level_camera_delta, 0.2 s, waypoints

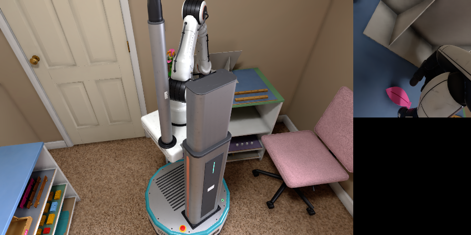R 211 929 1349, 25 97 -5, 18 0 98, 33, tips 21 29 176, 21 104 178, 9 62 105, -15 57 94, -30 55 85. Base. Camera 1766, -2 67 74, 100 4 0

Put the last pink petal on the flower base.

R501510504500501500501t500500500i500500500m500500500r500500500l500500500 B500500500
